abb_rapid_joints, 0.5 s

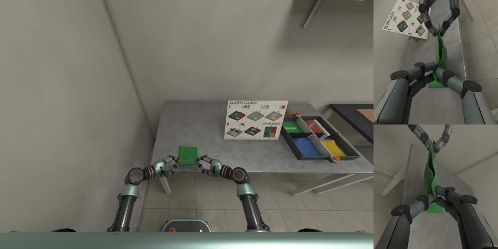R joints -18 0 106 59 -58 -41, 437 -68 937, 51 73 -46, 67 -1 74, 0, tips 0 -10 147, 12 6 147, -12 7 148. L joints -19 -3 108 56 -60 -40, 429 55 945, 50 -73 -46, -68 0 -74, 0, tips 0 7 144, 12 -8 145, -12 -7 146. Torso joints 851. Base. Head 0 49. Camera 129 0 1610, 66 0 -75, 0 -100 0
T_ROB_R: MoveAbsJ [-17.5,0.1,105.6,58.8,-58.0,-40.5], vmax, fine, tool0;
T_ROB_R: g_MoveTo 0.0;
T_ROB_R: Set_thumb [0.0,-10.0,146.8];
T_ROB_R: Set_index [11.5,6.0,147.2];
T_ROB_R: Set_middle [-11.5,6.7,147.7];
T_ROB_L: MoveAbsJ [-18.6,-2.6,108.0,56.0,-60.2,-39.7], vmax, fine, tool0;
T_ROB_L: g_MoveTo 0.0;
T_ROB_L: Set_thumb [0.0,7.4,143.5];
T_ROB_L: Set_index [11.5,-8.0,145.1];
T_ROB_L: Set_middle [-11.5,-6.7,145.6];
Set_torso [850.9];
Set_base [0.0,0.0,0.0];
Set_head [0.0,48.6];

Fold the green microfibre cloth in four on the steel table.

T_ROB_R: MoveAbsJ [-12.5,0.3,115.5,49.6,-73.4,-17.0], vmax, fine, tool0;
T_ROB_R: Set_thumb [0.0,1.9,141.8];
T_ROB_R: Set_index [11.5,-1.8,143.9];
T_ROB_R: Set_middle [-11.5,-2.5,143.8];
T_ROB_L: MoveAbsJ [-12.2,-3.3,117.7,46.1,-77.1,-16.6], vmax, fine, tool0;
T_ROB_L: Set_thumb [0.0,-3.5,137.9];
T_ROB_L: Set_index [11.5,0.2,141.6];
T_ROB_L: Set_middle [-11.5,3.9,140.8];
Set_base [-0.1,0.0,0.0];
